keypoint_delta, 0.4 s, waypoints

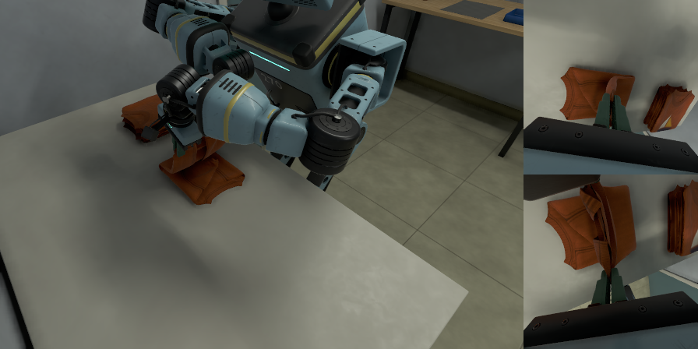R -104 504 729, -20 95 25, -63 -32 71, 5. L -207 503 642, -22 94 25, -62 -33 71, 6. Base. Camera 1443, 0 67 74, 100 0 0

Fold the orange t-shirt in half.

R518542480498498502504501496 L518542480498499502504502496 B500500500
